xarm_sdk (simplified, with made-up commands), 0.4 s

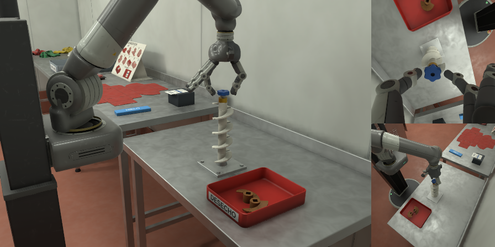R 588 30 313, -1 1 -100, -90 43 1, 53, tips 0 -39 176, 30 123 159, 0 37 178, -30 122 159. Camera -141 -956 610, 47 82 -33, 86 -50 -1
arm.set_servo_cartesian([588.1, 29.7, 313.3, 179.2, 0.2, -115.6])
arm.set_gripper_position(296)
arm.move_thumb(0.0, -39.2, 175.8)
arm.move_index(30.3, 122.9, 158.6)
arm.move_middle(0.0, 37.1, 178.5)
arm.move_ring(-30.3, 122.4, 159.1)

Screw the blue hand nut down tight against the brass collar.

arm.set_servo_cartesian([587.9, 29.9, 313.1, 179.2, 0.2, -117.4])
arm.set_gripper_position(237)
arm.move_thumb(0.0, -31.2, 175.8)
arm.move_index(30.3, 125.1, 156.8)
arm.move_middle(0.0, 28.1, 178.5)
arm.move_ring(-30.3, 124.4, 157.1)
